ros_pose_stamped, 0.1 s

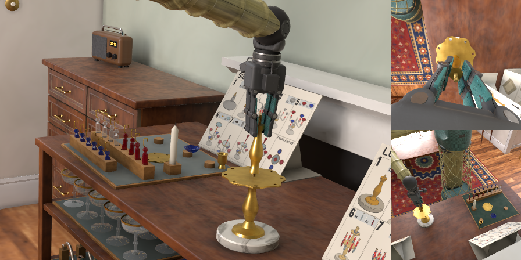R 746 -556 283, -1 1 -100, 97 -25 -1, 22. Base. Camera -111 -1728 657, 49 83 -26, 87 -49 7
pose: {position: {x: 0.7456, y: -0.5559, z: 0.2833}, orientation: {x: -0.791, y: -0.612, z: 0.002, w: 0.006}}
gripper: {position: 0.0220}
base: {forward: 0.0000, left: 0.0000, turn_left: 0.000}

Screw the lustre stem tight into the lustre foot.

pose: {position: {x: 0.7456, y: -0.5556, z: 0.2815}, orientation: {x: -0.791, y: -0.612, z: 0.005, w: 0.015}}
gripper: {position: 0.0000}
base: {forward: 0.0000, left: 0.0000, turn_left: -0.001}
